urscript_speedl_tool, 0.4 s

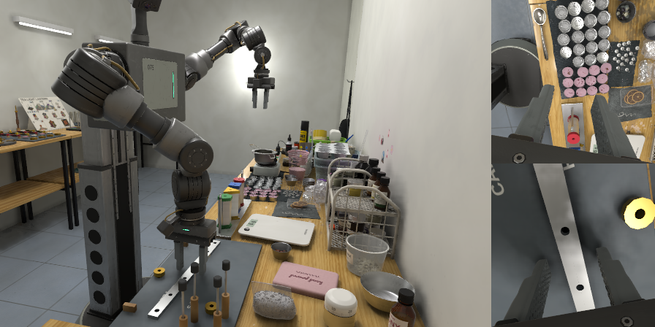R -115 433 708, 0 100 0, -96 0 29, 48. L 66 91 1443, 0 100 0, 87 0 -49, 40. Base. Camera 461, 1 24 97, 100 -4 0

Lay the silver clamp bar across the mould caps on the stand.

speedl(in_tool([0.000, 0.000, 0.010, 0.00, 0.00, 0.00]), a=5) # right
rq_move(141) # right
speedl(in_tool([0.000, 0.000, 0.000, 0.00, 0.00, 0.00]), a=5) # left
rq_move(163) # left
set_base([0.000, 0.000, 0.000])
